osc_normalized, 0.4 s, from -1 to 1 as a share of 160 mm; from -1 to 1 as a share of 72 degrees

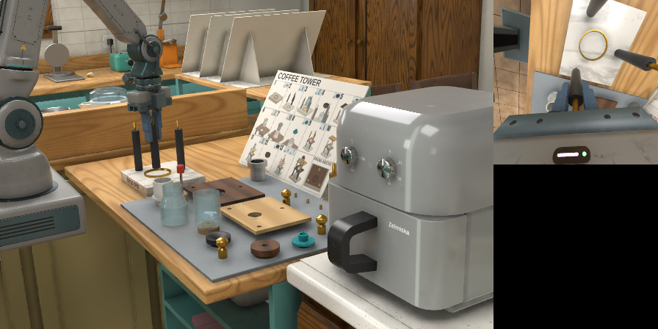R 416 82 1043, 1 0 -100, 93 35 0, 21. Base. Camera -153 -1482 1422, 46 85 -27, 87 -48 -5

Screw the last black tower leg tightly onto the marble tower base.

[0.006, 0.001, -0.029, 0.006, 0.005, 0.000, 1.00, 0.000, 0.000, 0.000]
